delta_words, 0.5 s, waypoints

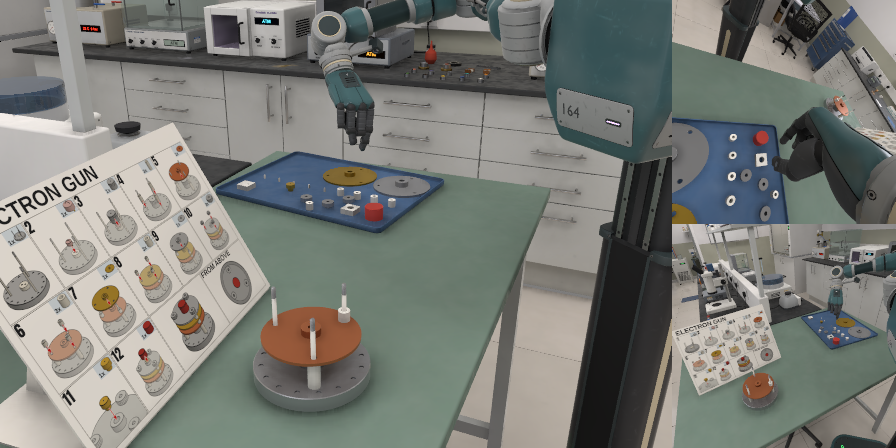R 40 373 1235, -1 100 -1, 44 0 -90, 11, tips 15 28 124, 15 66 126, 6 43 74, -10 40 66, -21 39 59. Base. Camera 523, 0 41 91, 100 1 0

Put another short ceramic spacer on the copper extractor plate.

R right 3 down 88 away 56 tipaway 1 ccw 1 close 1t500499500i500500500m500500500r500500500l500500500 B500500500
